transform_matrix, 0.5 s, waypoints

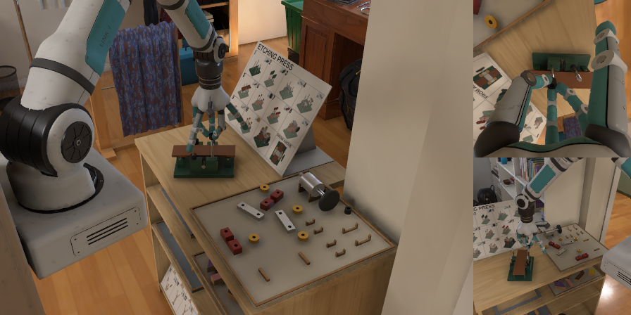R 568 246 147, 0 0 -100, 3 100 0, 11, tips 0 -14 146, 97 -32 142, 8 11 146, -8 11 146, -95 -31 143. Base. Camera -127 -704 842, 53 64 -55, 77 -64 -1
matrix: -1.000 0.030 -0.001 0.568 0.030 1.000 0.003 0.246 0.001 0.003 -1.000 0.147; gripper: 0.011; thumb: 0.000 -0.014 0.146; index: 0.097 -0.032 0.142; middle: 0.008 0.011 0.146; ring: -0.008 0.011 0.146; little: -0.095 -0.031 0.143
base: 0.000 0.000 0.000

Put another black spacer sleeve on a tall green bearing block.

matrix: -1.000 0.030 -0.001 0.568 0.030 1.000 0.003 0.246 0.001 0.003 -1.000 0.139; gripper: 0.000; thumb: 0.000 0.002 0.136; index: 0.096 -0.031 0.142; middle: -0.001 0.000 0.138; ring: 0.002 0.000 0.138
